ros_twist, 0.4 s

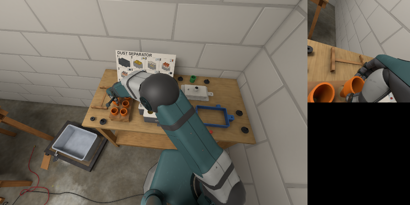R 340 597 124, 0 0 -100, 44 90 0, 38, tips 16 20 125, 21 72 125, 4 74 125. Base. Head 21 58. Camera 4 198 826, 49 19 -85, 35 -94 0

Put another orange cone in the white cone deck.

twist: {linear: {x: 0.008, y: -0.082, z: 0.201}, angular: {x: -0.01, y: 0.00, z: -0.07}}
gripper: {position: 0.024}
thumb: {thumb_x: 0.000, thumb_y: 0.000, thumb_z: 0.000}
index: {index_x: 0.000, index_y: 0.000, index_z: 0.000}
middle: {middle_x: 0.000, middle_y: 0.000, middle_z: 0.000}
cmd_vel: {linear: {x: 0.000, y: 0.000}, angular: {z: 0.000}}
head: {pan: 0.00, tilt: 0.00}
